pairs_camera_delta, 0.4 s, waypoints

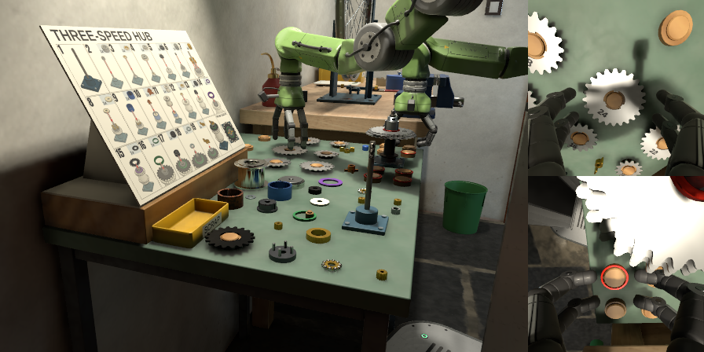R 401 -84 1222, -1 96 29, -94 -11 32, 43, tips 18 -29 131, 18 29 130, -18 29 130, -18 -29 131. L 70 -102 1232, -1 95 30, -31 -29 91, 106, tips 19 61 147, 18 -61 146, -18 -61 147, -18 61 146. Base. Camera 1111, 1 -95 -30

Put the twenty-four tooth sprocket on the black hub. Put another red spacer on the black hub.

R: position x=+2 y=+23 z=+6 rotation rx=+0.1 ry=-0.1 rz=+0.1 grip=+1 thumb thumb_x=+0 thumb_y=+0 thumb_z=+0 index index_x=+0 index_y=+0 index_z=+0 middle middle_x=+0 middle_y=+0 middle_z=+0 ring ring_x=+0 ring_y=+0 ring_z=+0 | L: position x=+3 y=+18 z=+5 rotation rx=-0.1 ry=+0.5 rz=+0.1 grip=+1 thumb thumb_x=+0 thumb_y=+1 thumb_z=-1 index index_x=+0 index_y=-1 index_z=+0 middle middle_x=+0 middle_y=-1 middle_z=+0 ring ring_x=+0 ring_y=+0 ring_z=+0 | base forward=+0 left=+0 turn_left=+0.0
